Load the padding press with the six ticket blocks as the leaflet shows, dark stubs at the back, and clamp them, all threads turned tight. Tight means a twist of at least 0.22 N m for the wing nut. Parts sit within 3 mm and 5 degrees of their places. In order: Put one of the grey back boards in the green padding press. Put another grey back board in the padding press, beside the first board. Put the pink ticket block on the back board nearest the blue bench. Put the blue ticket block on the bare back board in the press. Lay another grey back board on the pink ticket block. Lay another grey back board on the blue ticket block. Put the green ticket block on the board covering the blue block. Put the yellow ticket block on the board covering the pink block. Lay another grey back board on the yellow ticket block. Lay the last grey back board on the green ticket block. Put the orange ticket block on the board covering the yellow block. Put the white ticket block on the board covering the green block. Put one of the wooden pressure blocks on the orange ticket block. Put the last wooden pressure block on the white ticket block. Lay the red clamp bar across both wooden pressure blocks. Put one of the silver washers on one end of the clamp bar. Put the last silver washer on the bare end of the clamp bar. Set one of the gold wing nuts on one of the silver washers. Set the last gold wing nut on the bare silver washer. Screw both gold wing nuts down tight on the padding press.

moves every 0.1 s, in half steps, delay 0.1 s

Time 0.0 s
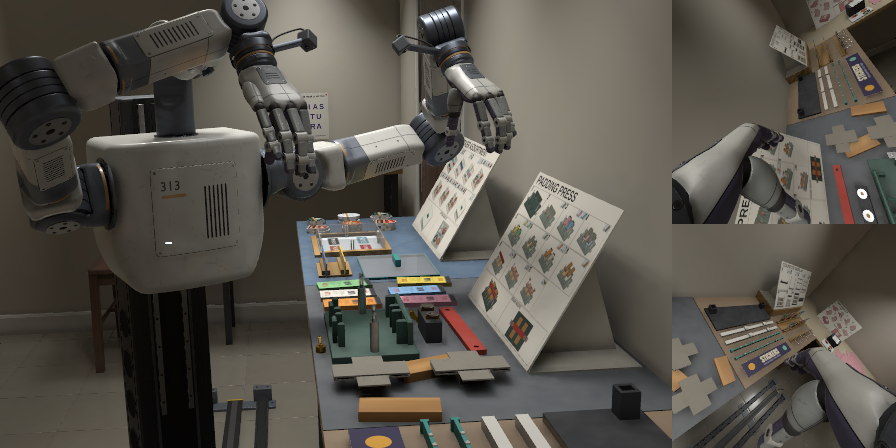C512 R480538545500600500550500413096t515488623i521606624m504606625r487607622l472604602e398514527 L556541609500600500450500587096t515512623i521394624m504394625r487393622l472396602e551547692

hold
B500500502
B501499509
B503499518
B505498528
B506497537
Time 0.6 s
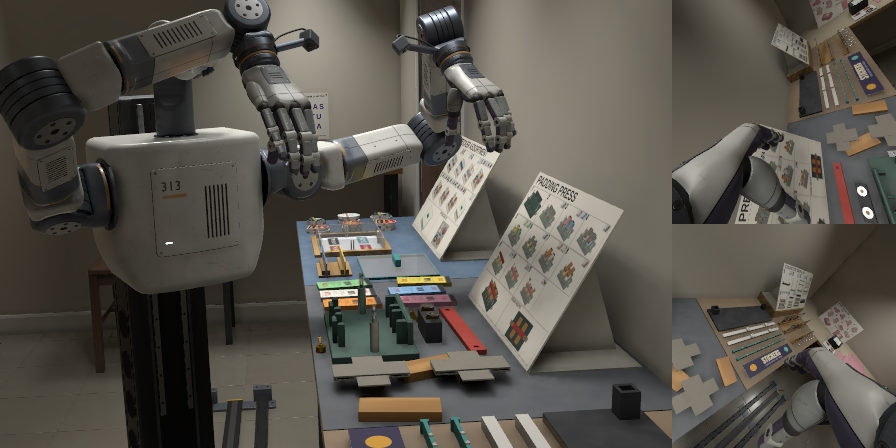C512 R483538547500600500553500415096t515488623i521606624m504606625r487607622l472604602e404514525 L557541613500600500447500585096t515512623i521394624m504394625r487393622l472396602e549547697

B507496546
B508495554
B510494561
B511493568
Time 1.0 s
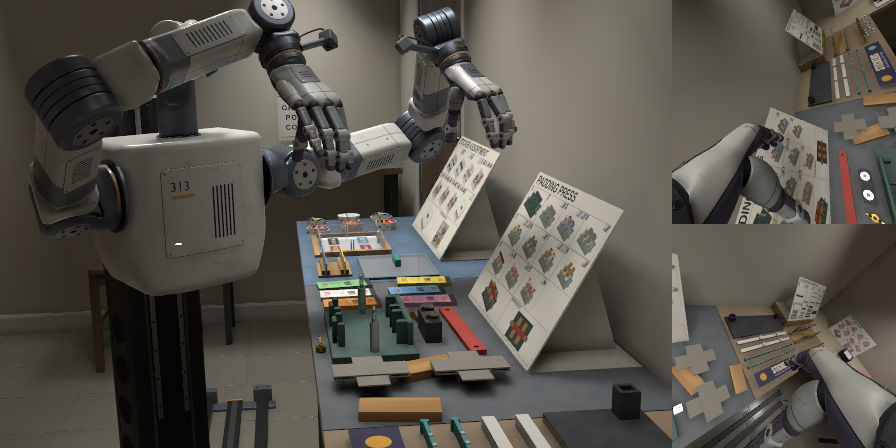C512 R495538553500600500564500423096t515488623i521606624m504606625r487607622l472604602e421514520 L559541629500600500436500577096t515512623i521394624m504394625r487393622l472396602e539547712

B511491574
B511490578
B512489581
B512488584
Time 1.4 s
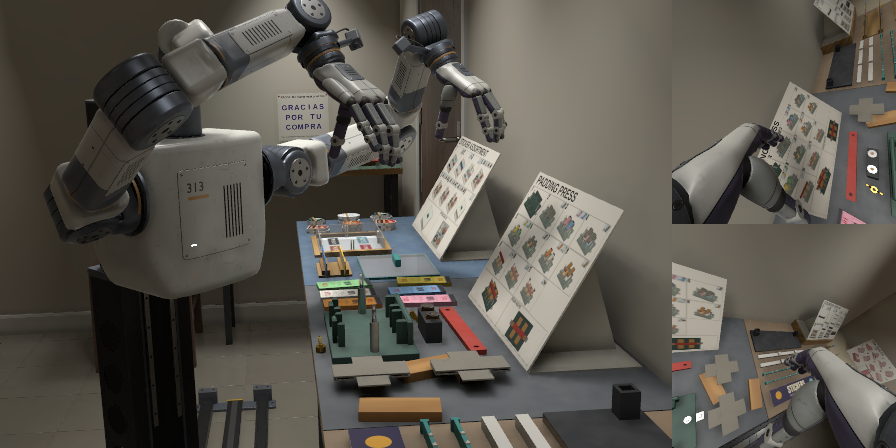C512 R512538565500600500579500438096t515488623i521606624m504606625r487607622l472604602e446514517 L558541653500600500421500562096t515512623i521394624m504394625r487393622l472396602e520547730

B511487586
B510486587
B510485586
B509485586
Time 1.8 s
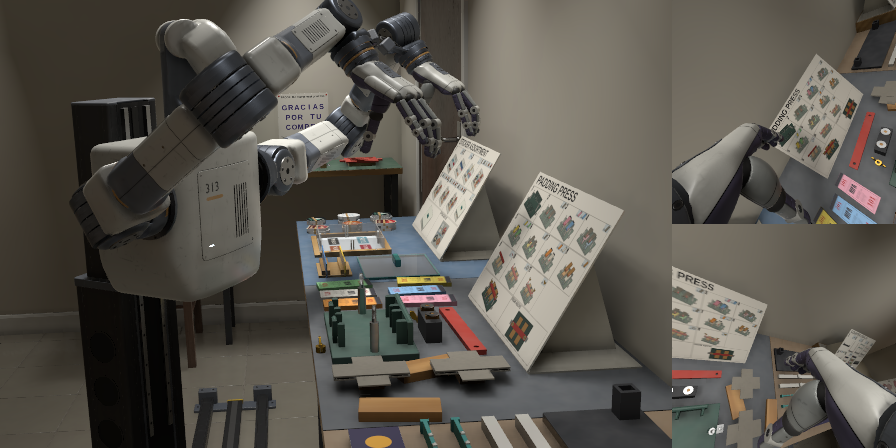C512 R525538582500600500591500459096t515488623i521606624m504606625r487607622l472604602e473514520 L549541679500600500409500541096t515512623i521394624m504394625r487393622l472396602e493548744

B507485583
B506486580
B505487574
B503488568
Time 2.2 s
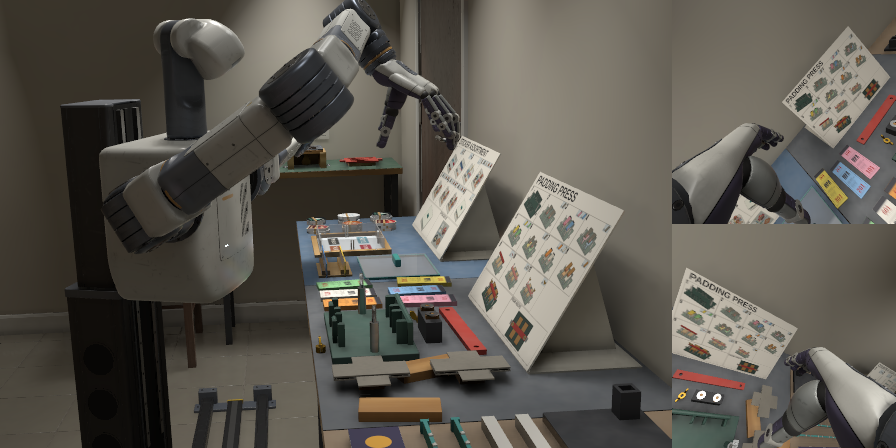C512 R532538601500600500598500481096t515488623i521606624m504606625r487607622l472604602e496514528 L533541701500600500402500518096t515512623i521394624m504394625r487393622l472396602e463548751

B502488561
B502490555
B502491547
B501493539
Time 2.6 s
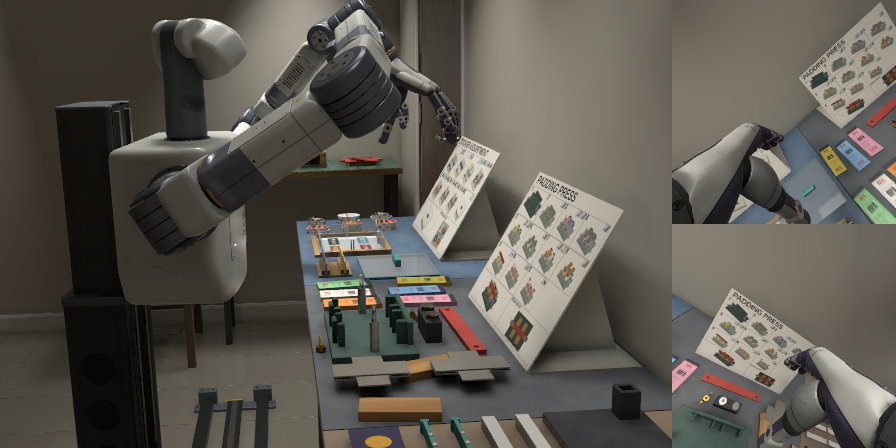C512 R533538616500600500600500498096t515488623i521606624m504606625r487607622l472604602e509514537 L517541714500600500400500501096t515512623i521394624m504394625r487393622l472396602e441547752

B500495529
B500497520
B500498510
hold
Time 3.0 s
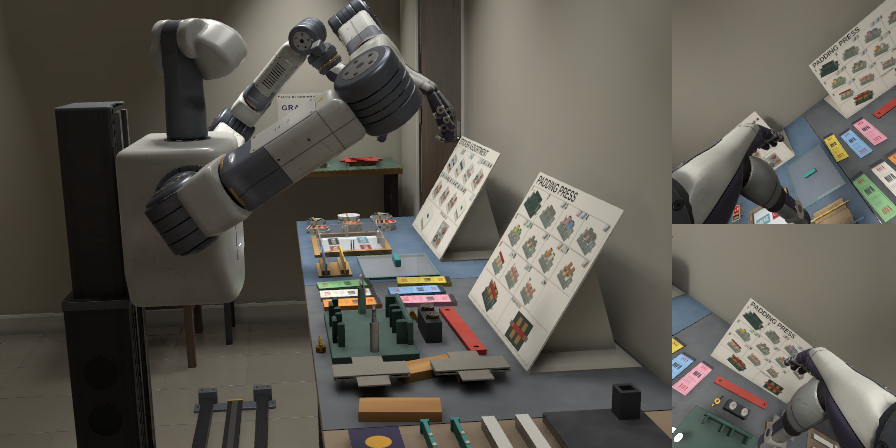C512 R533538623500600500600500506096t515488623i521606624m504606625r487607622l472604602e513514541 L509541719500600500400500494096t515512623i521394624m504394625r487393622l472396602e432547751

hold
hold
hold
hold
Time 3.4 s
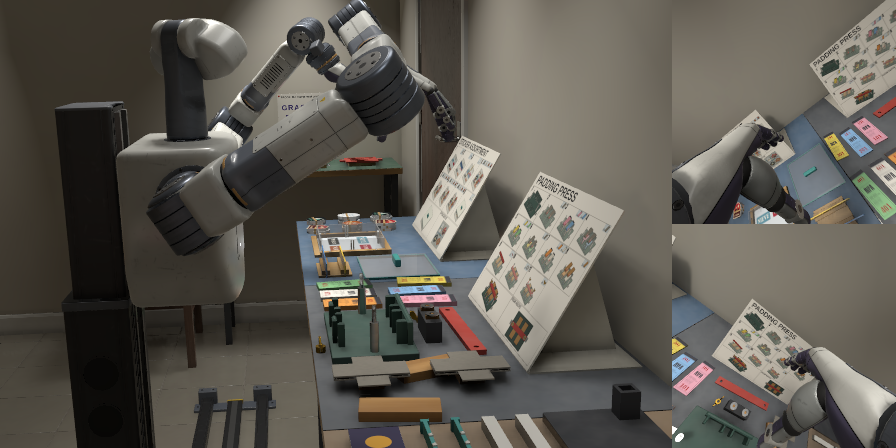C512 R533538622500600500600500506096t515488623i521606624m504606625r487607622l472604602e513514541 L509541719500600500400500494096t515512623i521394624m504394625r487393622l472396602e433547751

E491498
E467494
E433489
E398483
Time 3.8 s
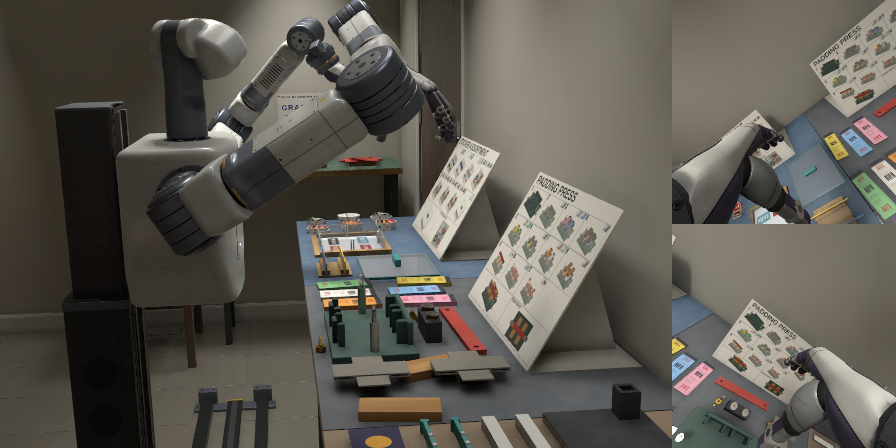C512 R533538622500600500600500506096t515488623i521606624m504606625r487607622l472604602e513514541 L509541719500600500400500494096t515512623i521394624m504394625r487393622l472396602e433547751

E372478
E360476
E364477
E384480
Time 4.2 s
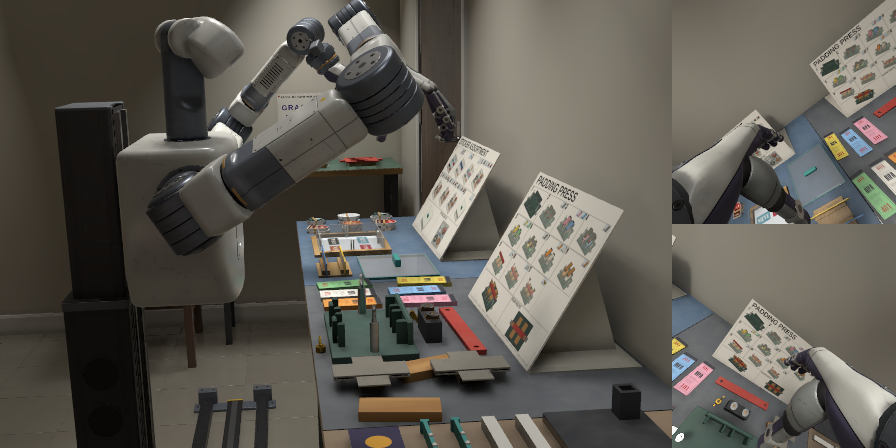C512 R533538622500600500600500506096t515488623i521606624m504606625r487607622l472604602e513514541 L509541719500600500400500494096t515512623i521394624m504394625r487393622l472396602e433547751

E416486
hold
hold
hold
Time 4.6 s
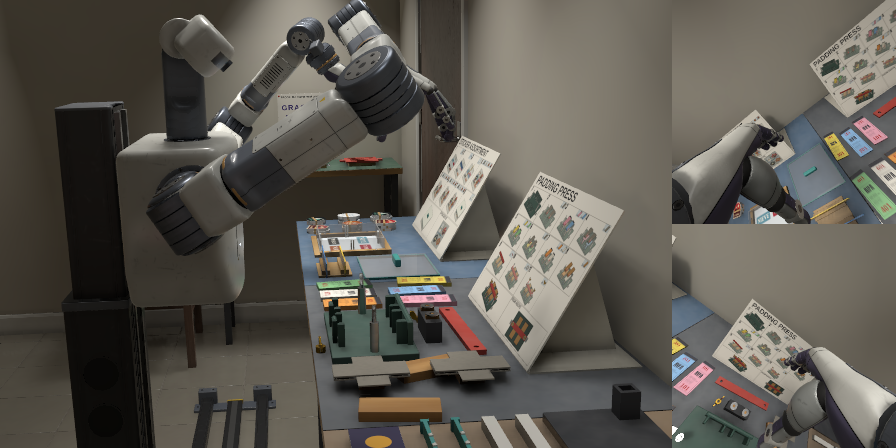C512 R533538622500600500600500506096t515488623i521606624m504606625r487607622l472604602e513514541 L509541719500600500400500494096t515512623i521394624m504394625r487393622l472396602e433547751

hold
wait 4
R498502502502500502500
R494506504504498504500
R490510505507496508500e501504490
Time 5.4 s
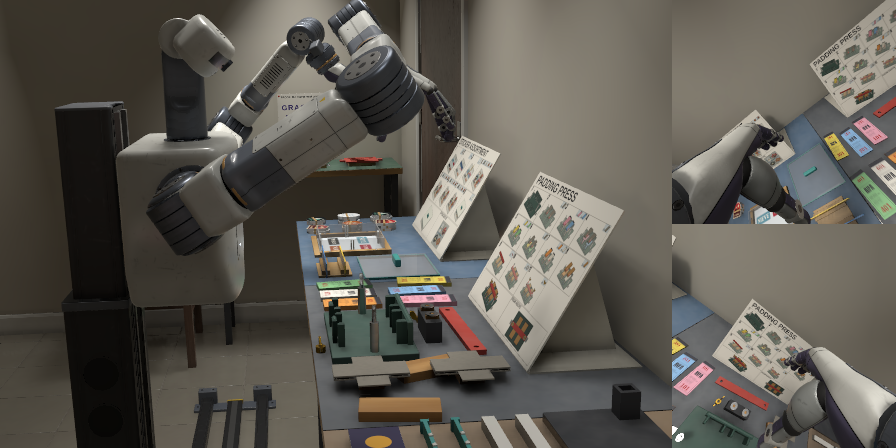C512 R533538623499600501600501506096t515488623i521606624m504606625r487607622l472604602e514515541 L509541719500600500400500494096t515512623i521394624m504394625r487393622l472396602e433547751

R486512507509494515500e499502486
R479514509513494519500e497502482
R471518510517494523500e499508480
R465520512520494527500e500512474
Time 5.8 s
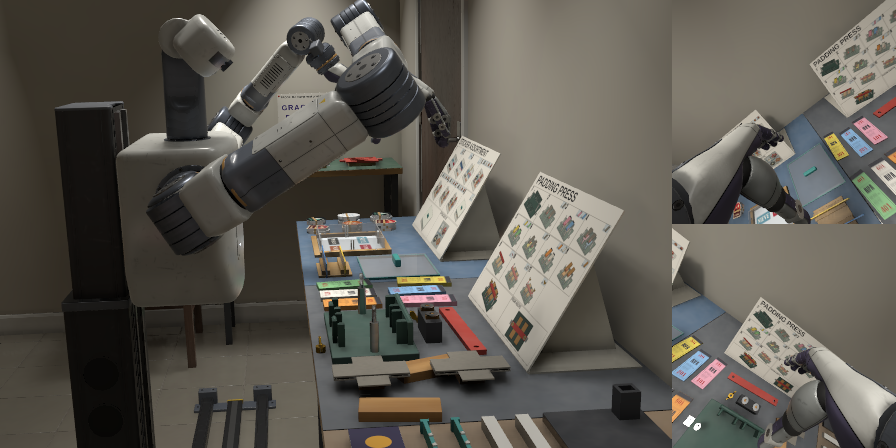C512 R529541624490599507599509510096t515488623i521606624m504606625r487607622l472604602e513515538 L509541719500600500400500494096t515512623i521394624m504394625r487393622l472396602e433547751

R457518515524492534500e500512470
R451512517530492540500e500514468
R445506519533494544500e498516464
R439500518535498548500e497518460
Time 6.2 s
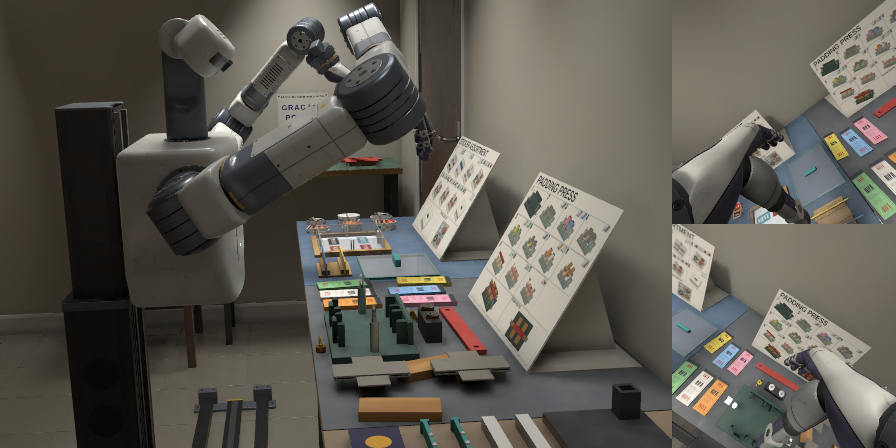C512 R520544628467592522594529518096t515488623i521606624m504606625r487607622l472604602e513518532 L509541719500600500400500494096t515512623i521394624m504394625r487393622l472396602e433547751

R433490518537500554500e497520458
R431478518540502561500e495522454
R431464516544504565500e493524449
R437448512548510571500e489526447
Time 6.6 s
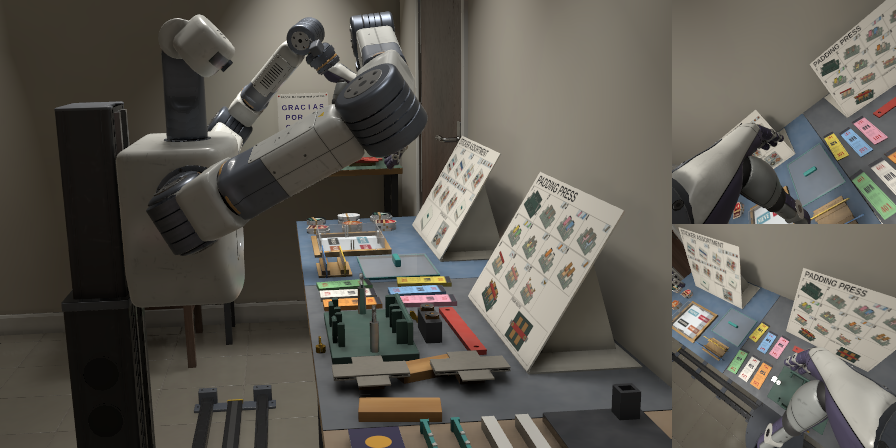C512 R506541632439567542579554528096t515488623i521606624m504606625r487607622l472604602e512522524 L509541719500600500400500494096t515512623i521394624m504394625r487393622l472396602e433547751

R447432509547514575500e487528445
R460418503549518581500e485530445
R476404498549522585500e483530445
R499398490546528589500e481532445
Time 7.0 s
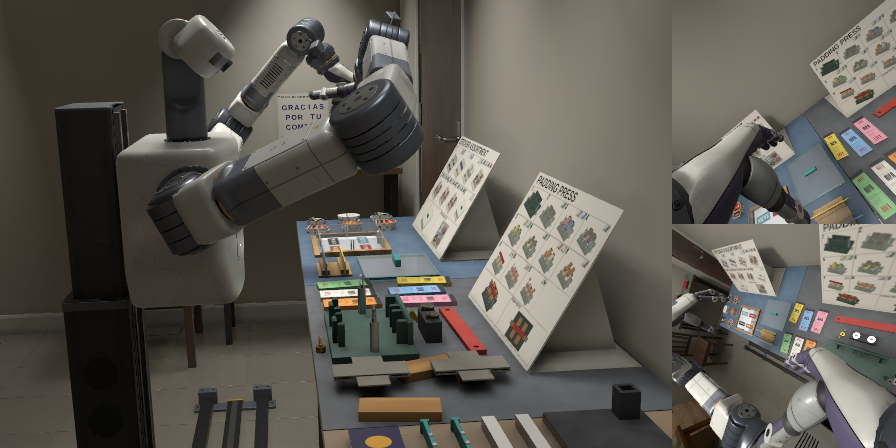C512 R496525635423516562550575543096t515488623i521606624m504606625r487607622l472604602e510526514 L509541719500600500400500494096t515512623i521394624m504394625r487393622l472396602e433547751

R523396481544532595500e479534445
R550398471544534599500e476534444
R577408461542538603500e472534444
R601424450539542605500e468534444
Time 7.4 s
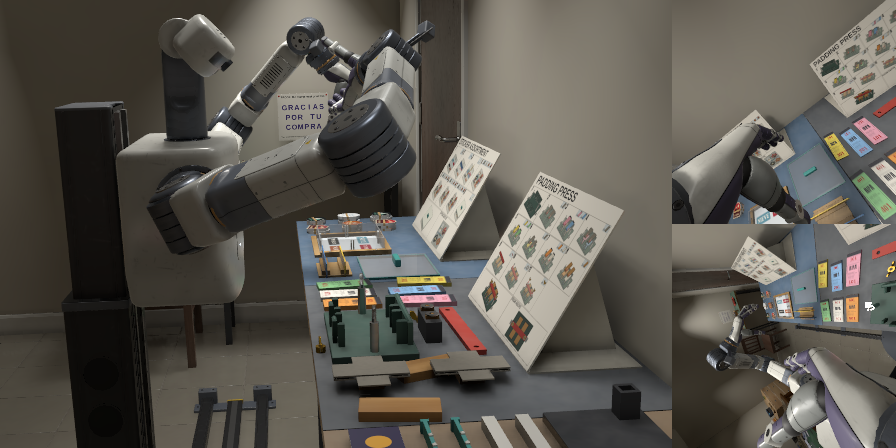C512 R502504631447455572512580559096t515488623i521606624m504606625r487607622l472604602e505532504 L509541719500600500400500494096t515512623i521394624m504394625r487393622l472396602e433547751

R618446439535544608500e467538446
R631474430531544610500e465536448
R639506421529544612500e463534452
R638540413523544612500
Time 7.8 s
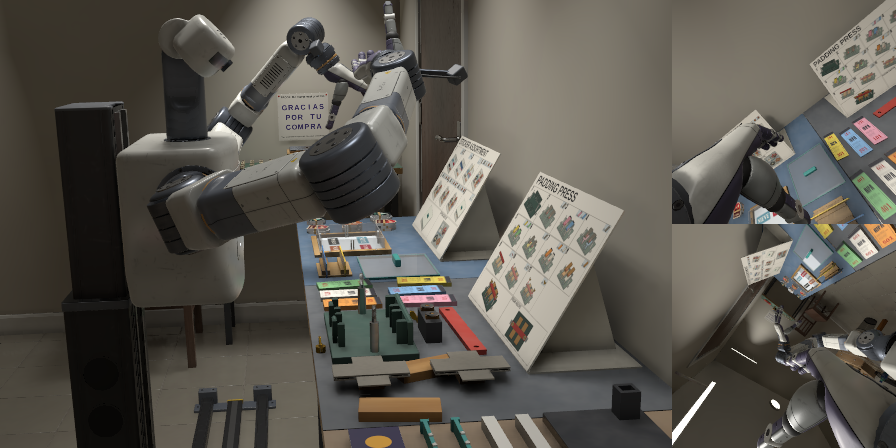C512 R527493620512424564480561576096t515488623i521606624m504606625r487607622l472604602e499538494 L509541719500600500400500494096t515512623i521394624m504394625r487393622l472396602e433547751

R628572408519544611500
R610600405517542611500e455530457
R590624406513542611500e457534459
R566644408509538611500e454528463
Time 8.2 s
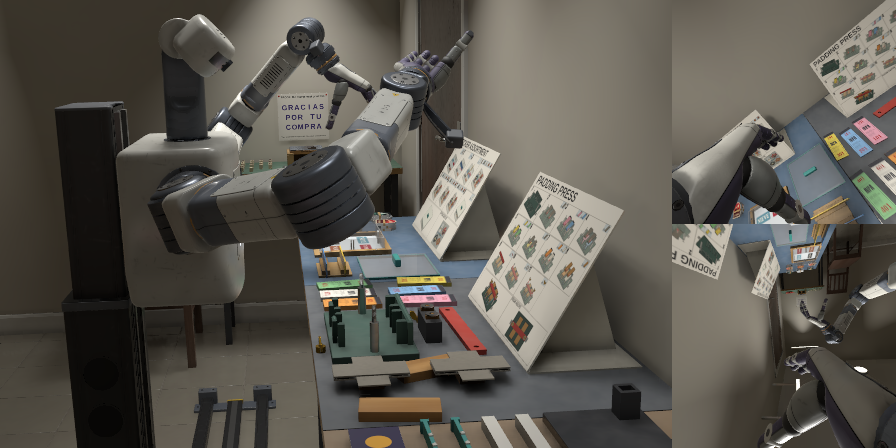C512 R553509601576451542470531590096t515488623i521606624m504606625r487607622l472604602e490544486 L509541719500600500400500494096t515512623i521394624m504394625r487393622l472396602e433547751

R536656412505534609500e452524465
R507664416503532604500e452522469
R479662422501530602500e454524471
R454654431498526598500
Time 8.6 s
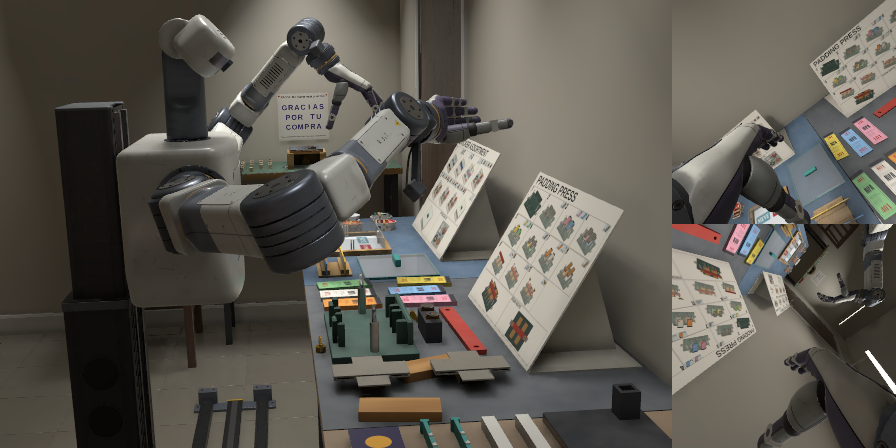C512 R559541584597512521478508597096t515488623i521606624m504606625r487607622l472604602e481549479 L509541719500600500400500494096t515512623i521394624m504394625r487393622l472396602e433547751

R434642438498522594500
R417628445496518590500
R405612452495514584500
R398594459495510578500
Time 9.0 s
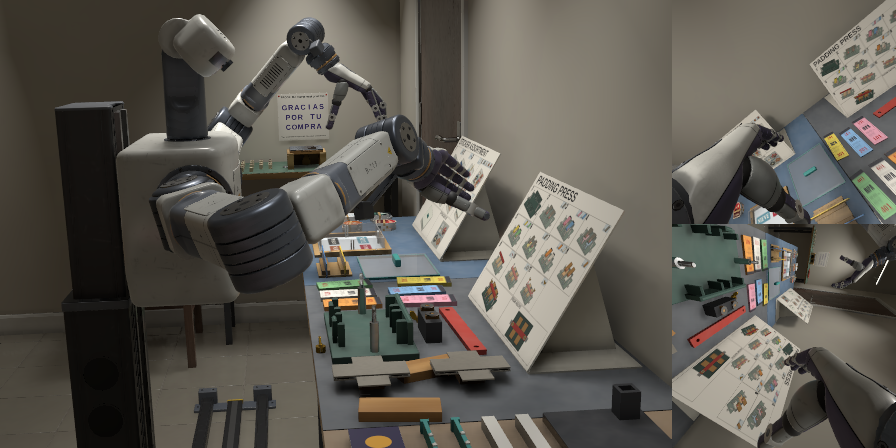C512 R546569572575566509489500599096t515488623i521606624m504606625r487607622l472604602e472552475 L509541719500600500400500494096t515512623i521394624m504394625r487393622l472396602e433547751

R398578465495508572500
R400562470496506566500
R404548472494502560500
R411536476495500554500
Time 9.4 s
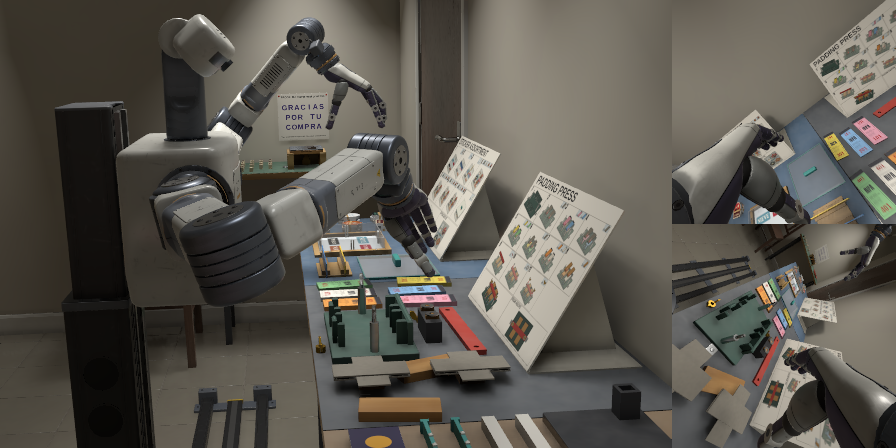C512 R525584565539592503494499600096t515488623i521606624m504606625r487607622l472604602e466555473 L509541719500600500400500494096t515512623i521394624m504394625r487393622l472396602e433547751

R419526481495500546500
R433516486498500538500
R445510486498500532500
R457506489498498526500
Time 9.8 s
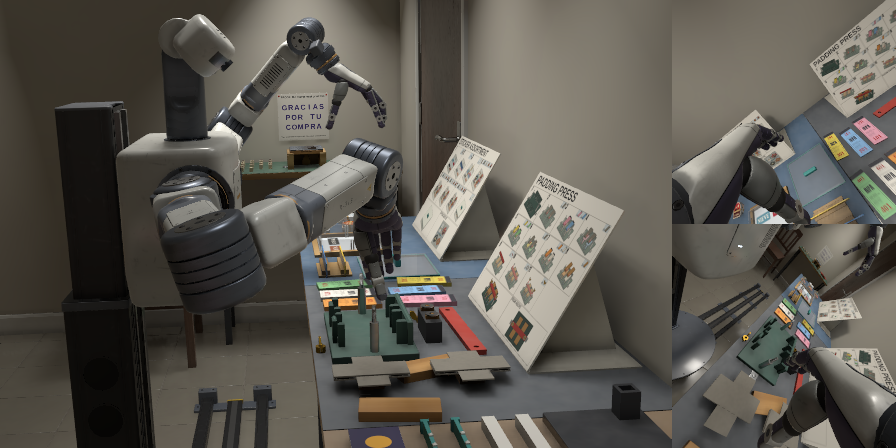C512 R509589561511599501494500600096t515488623i521606624m504606625r487607622l472604602e462556472 L509541719500600500400500494096t515512623i521394624m504394625r487393622l472396602e433547751

R468504492499498518500
R482502497499500510500
R492502499
hold
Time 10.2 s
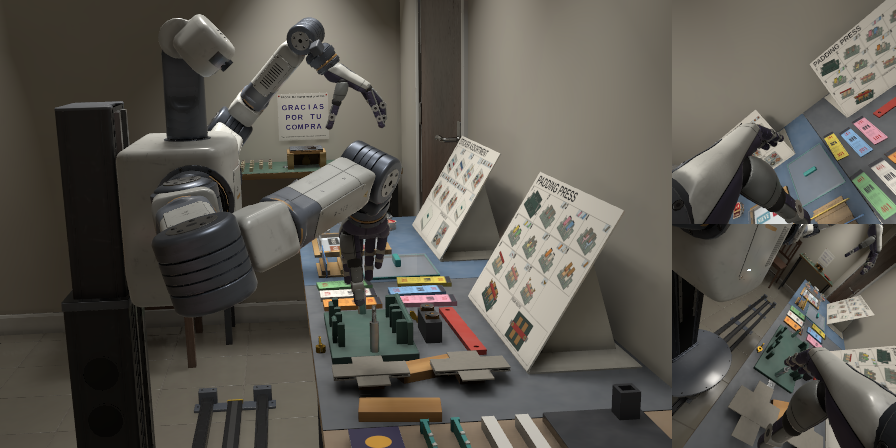C512 R503590560500600500494500600096t515488623i521606624m504606625r487607622l472604602e460556471 L509541719500600500400500494096t515512623i521394624m504394625r487393622l472396602e433547751

R500500500
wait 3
L500502500
L502506502500502500500
L502510502498506502500
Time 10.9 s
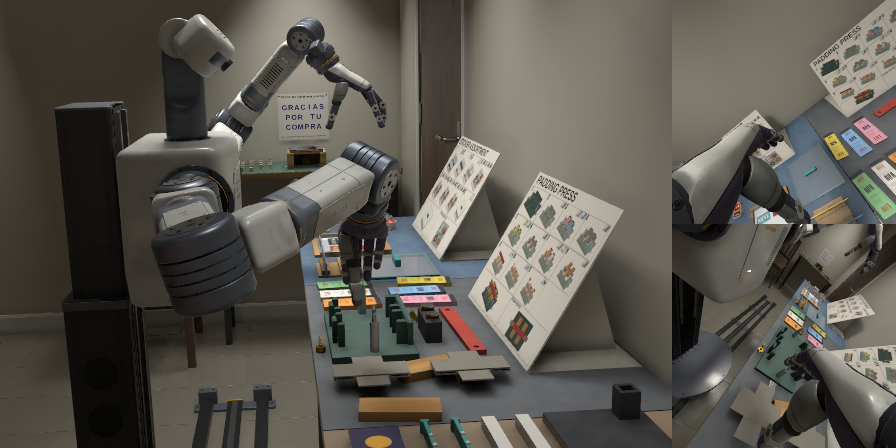C512 R503590560500600500494500600096t515488623i521606624m504606625r487607622l472604602e460556471 L509541719500600500400500494096t515512623i521394624m504394625r487393622l472396602e433548751

L504516504498508504500
L504520504496510504500
L506524502496512504500
L506528502496514504500
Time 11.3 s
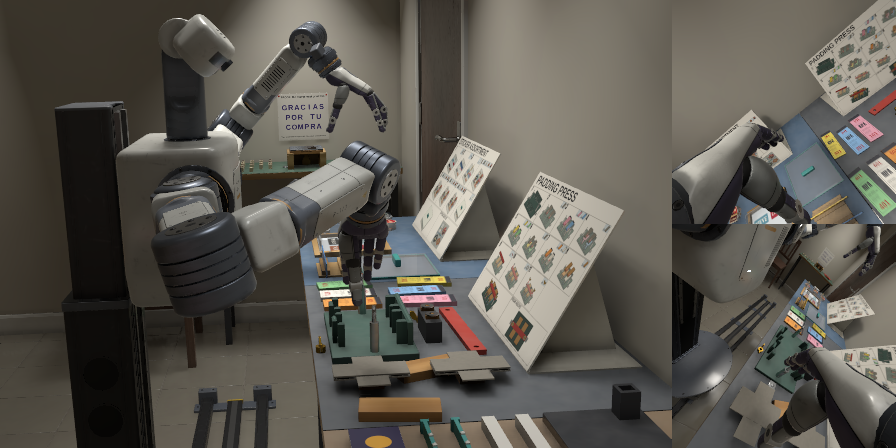C512 R503590560500600500494500600096t515488623i521606624m504606625r487607622l472604602e460556471 L510545720498600498400498499096t515512623i521394624m504394625r487393622l472396602e433550751

L508534501494516504500
L512538499494520504500
L514542495492524503500
Re500500502 L517542491492526501500e508530501
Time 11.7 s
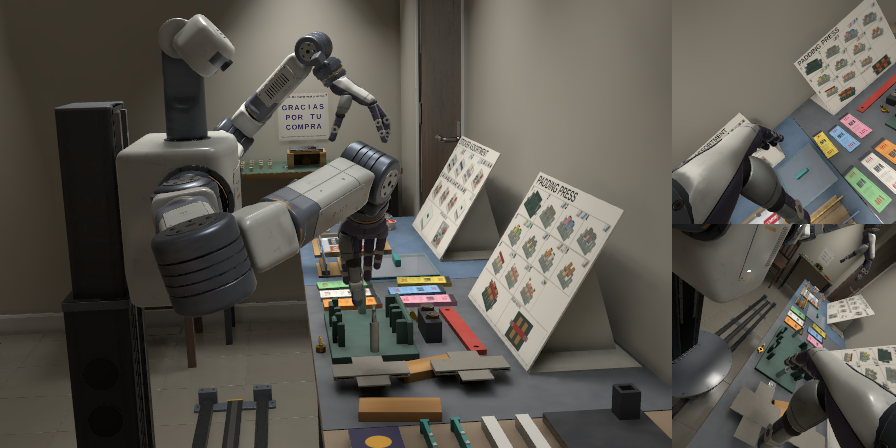C512 R503590560500600500494500600096t515488623i521606624m504606625r487607622l472604602e460556471 L511551719495600495401496511096t515512623i521394624m504394625r487393622l472396602e433555752

Re500502500 L519546485490528501500e514536501
L523548477490532499500e522540501
L528554470490536501500e530540500
L528550466492536499500e530532498
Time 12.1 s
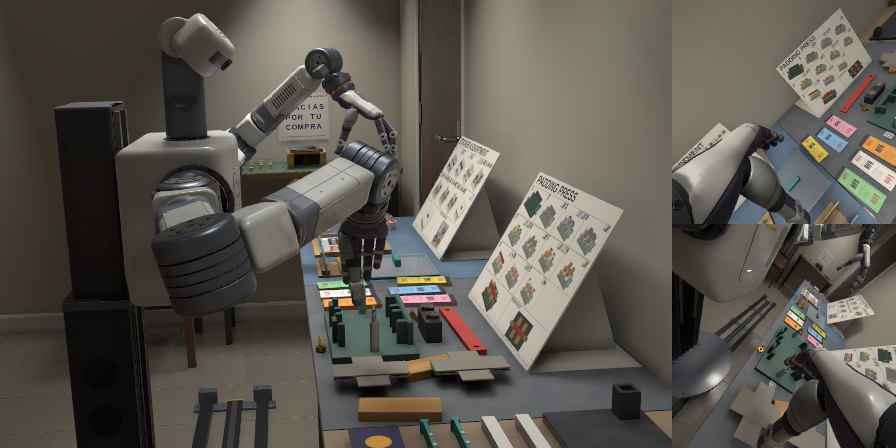C512 R503590560500600500494500600096t515488623i521606624m504606625r487607622l472604602e460557471 L515559716493599490405496530096t515512623i521394624m504394625r487393622l472396602e436562752

L531548460492538497500e536532496
L531546452490540497500e536530496
L534544446490542495500e547526493
L534542440492542495500e547520493
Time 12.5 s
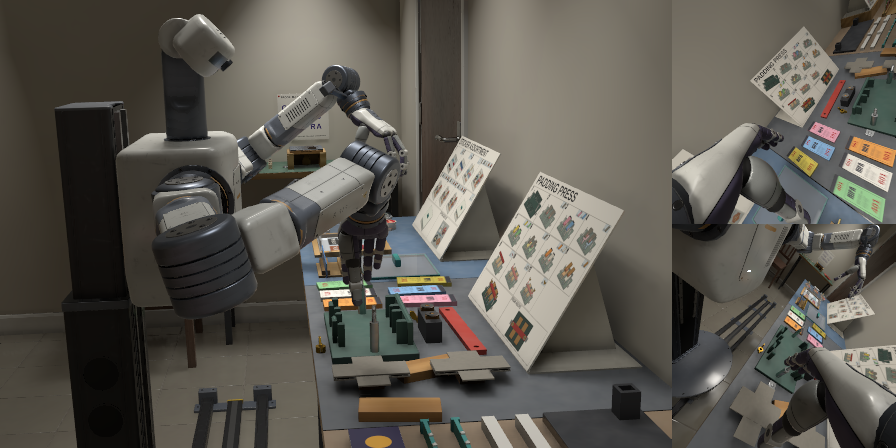C512 R503590560500600500494500600096t515488623i521606624m504606625r487607622l472604602e460557471 L520568708491599487415499553096t515512623i521394624m504394625r487393622l472396602e443567751

L534540436494542494500e551512491
L532536432494542494500e549510491
L531532428495544492500e553504489
Re500492500 L527532428497542492500e553498489
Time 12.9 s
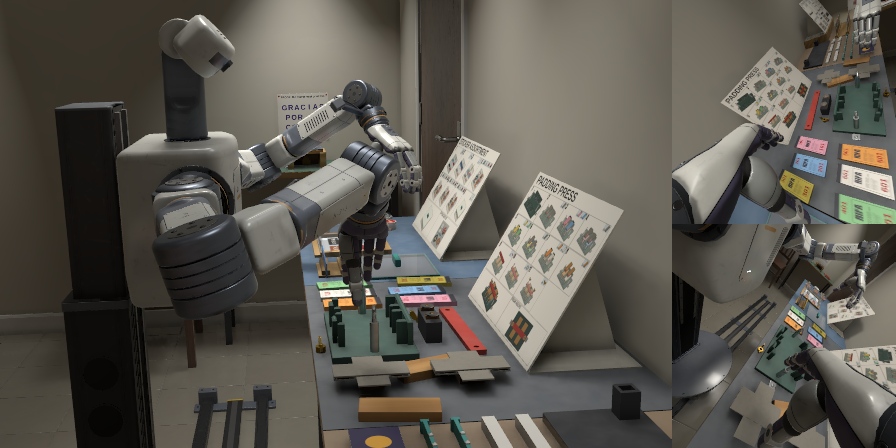C512 R503590560500600500494500600096t515488623i521606624m504606625r487607622l472604602e460557471 L527575696491599486433504575096t515512623i521394624m504394625r487393622l472396602e453569749

L525530429499540492500e551492487
L522526433501540492500e549488487
L520524435501538490500e547480487
L516524439503536490500e547478485
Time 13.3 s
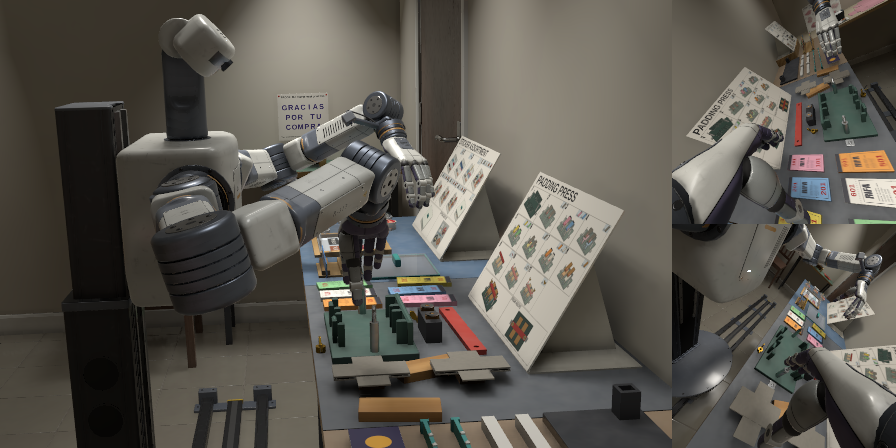C512 R503590560500600500494500600096t515488623i521606624m504606625r487607622l472604602e460556471 L531581683492599488456507590096t515512623i521394624m504394625r487393622l472396602e463567747

L514522445505532492500e541478487
L511520451505530492500e541474485
L511520457505528492500e533470488
L508518462504524494500e531468488
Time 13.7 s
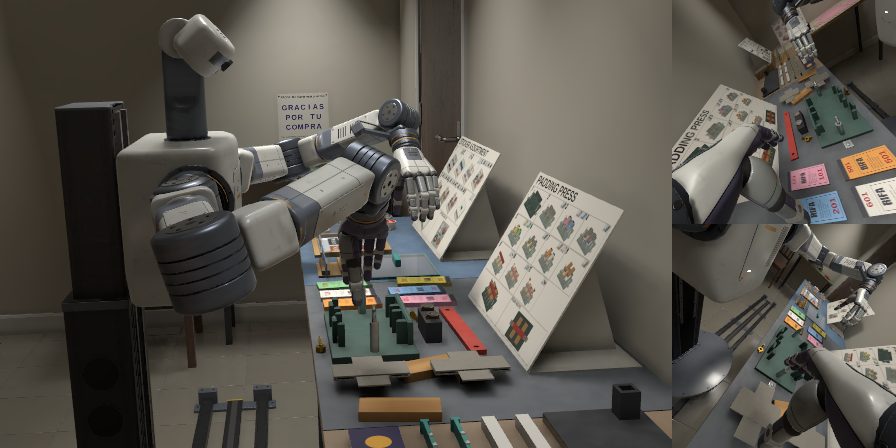C512 R503590560500600500494500600096t515488623i521606624m504606625r487607622l472604602e460556471 L534585672495600492477506597096t515512623i521394624m504394625r487393622l472396602e471562744

L508516468506522494500e527470490
Re498498500 L506514474506518494500e523472487
L505514478506516494500e519472489
L503512484504514496500e512478493
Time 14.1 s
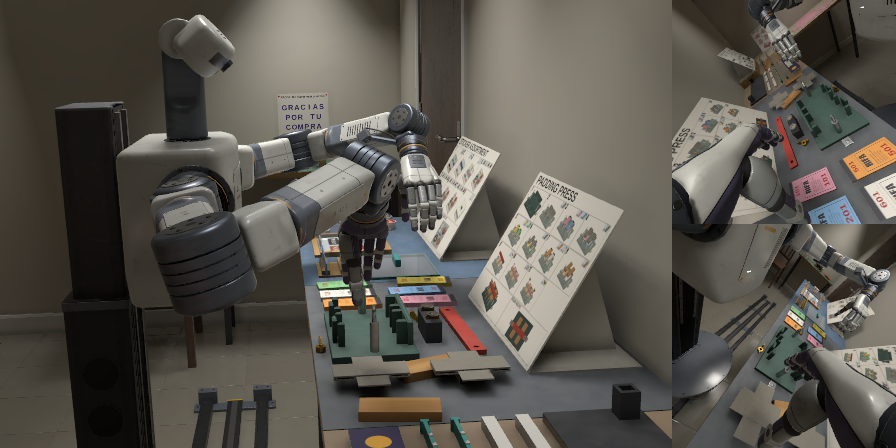C512 R503590560500600500494500600096t515488623i521606624m504606625r487607622l472604602e460556471 L536588667498600497491503600096t515512623i521394624m504394625r487393622l472396602e475557742

L503508488504512496500e515482491
L503508492504508498500e508484495
L502506494502506498500
hold
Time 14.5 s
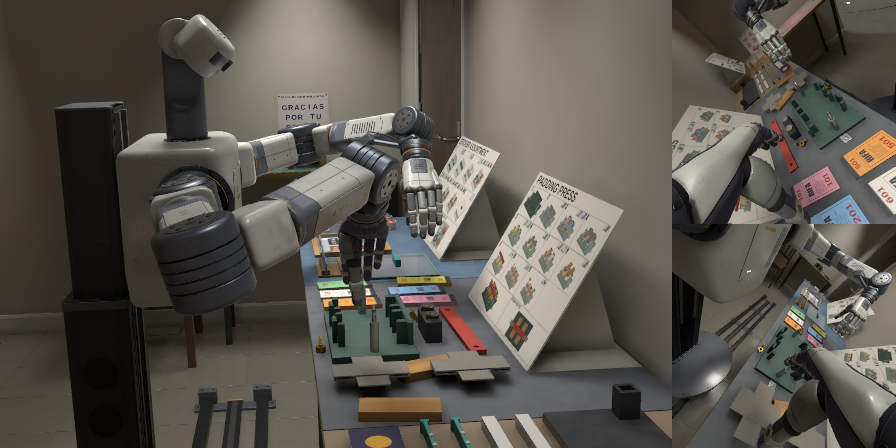C512 R503590560500600500494500600096t515488623i521606624m504606625r487607622l472604602e460556471 L536590665499600500498500600096t515512623i521394624m504394625r487393622l472396602e477554740

hold
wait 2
Lr500501500
Li501500500m501500500r500518501l500505503
Li502500500r501547490l503533506
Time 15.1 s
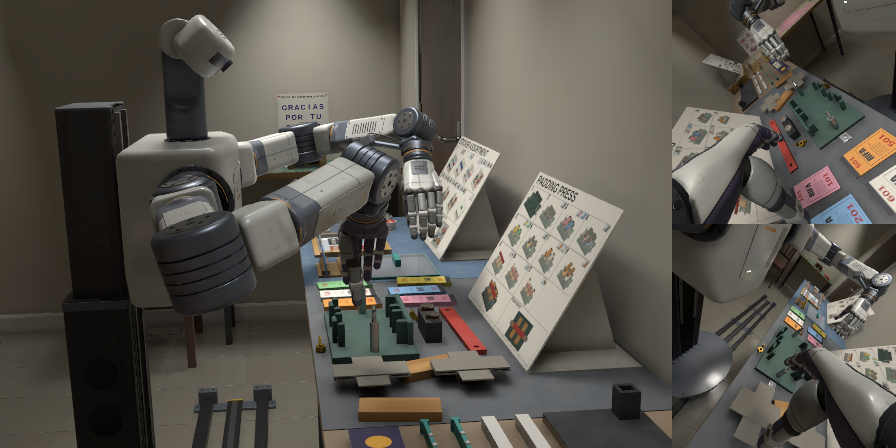C512 R503590560500600500494500600096t515488623i521606624m504606625r487607622l472604602e460556471 L536590665500600499499501600096t515512623i521394624m504394625r487394622l472396602e478554740

Lm502500500r502563461l507560489
Li502500500r502545449l507558460
Lr501519457l502531454
Ll501506471
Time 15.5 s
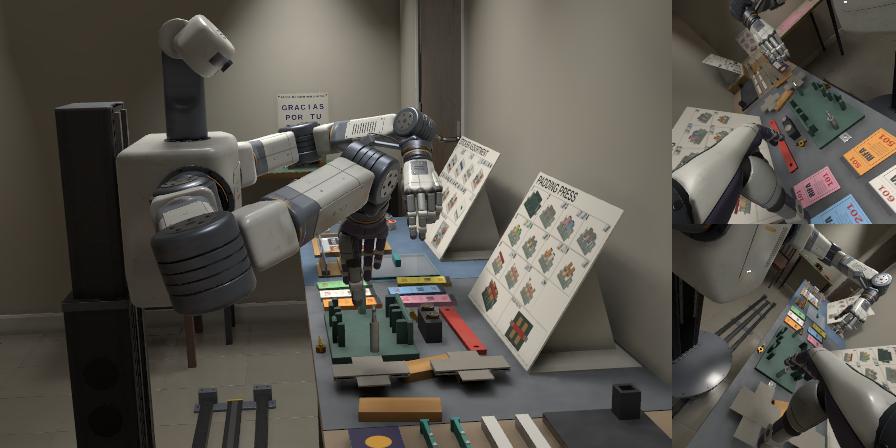C512 R503590560500600500494500600096t515488623i521606624m504606625r487607622l472604602e460556471 L536590665500600499499501600096t515512623i523395624m506394625r489459579l478461581e477554740

Lr501500494l500499489
Lr501500498l500500496
Ri499500500m500495500r500499500 Lr500500498l501499497
Ri497500500m500471496r500482501l500494503
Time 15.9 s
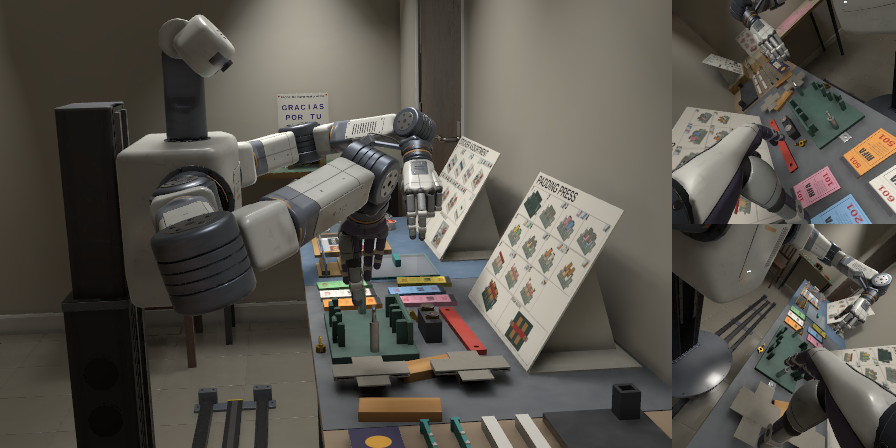C512 R503590560500600500494500600096t515488623i521606624m504606625r487607622l472604602e460556471 L536590665500600499499501600096t515512623i524395624m506394625r490460567l478462561e477554740

Ri496500500m501446477r501452490l503467507 Ll501500499
Ri495500500m502447460r502437461l507440489
Rm502468455r502455449l507443460
Rl502469454
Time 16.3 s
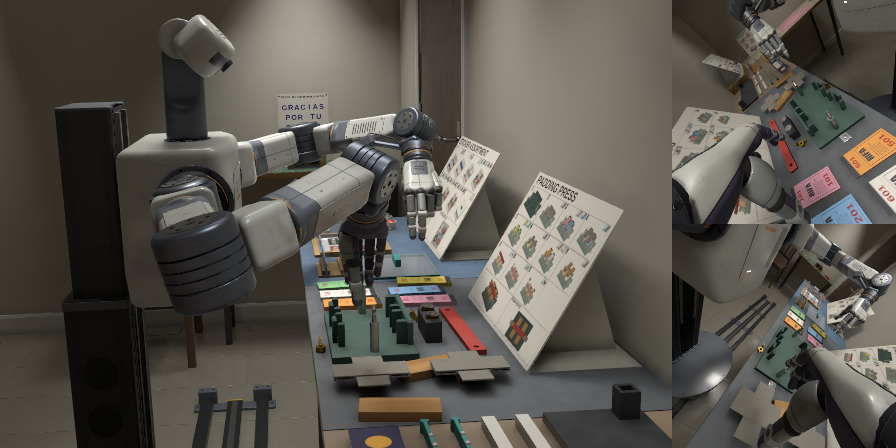C512 R503590560500600500494500600074t515488623i516605624m505549595r489547599l478556602e460556471 L536590665500600499499501600096t515512623i524395624m506394625r490460566l479461560e477554740

Rm500499489r501498480l500494469
Rm500499496l501501489
Rr500500495l501500496
R500504500t500508502i500486502 L502504500t500492501i500511501m500508500
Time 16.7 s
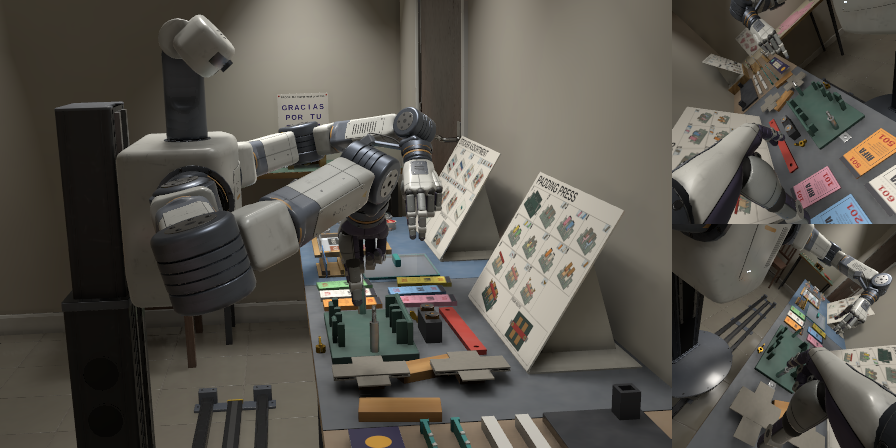C512 R503590560500600500494500600072t515488623i515605624m506544575r490540568l478539561e460556471 L536590665500600499499501600096t515512623i524395624m506394625r490460566l479461559e477554740

R502512500t500512501i500483498 L502512502t500488501i500515501m500512500
R502526502t500511501i500485496 L504528502502500500500t500486501i500513500m500512500
R504544502t500510498i500487485 L504550502t500488500i500511500m500512500
R502564502t500510493i500495492 L504572500t500489500i500505500m500512500
